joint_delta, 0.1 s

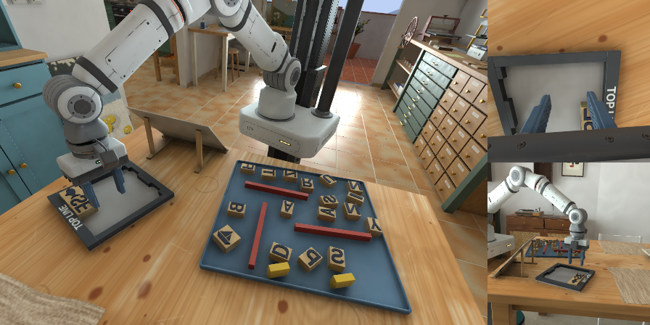R joints 5 50 73 0 56 -96, 721 -63 67, 1 0 -100, 100 0 1, 50. Torso joints 422. Base. Camera 865 386 460, -68 -43 -59, -58 81 8

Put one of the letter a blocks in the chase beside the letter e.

R462447603500454513500 B500500500
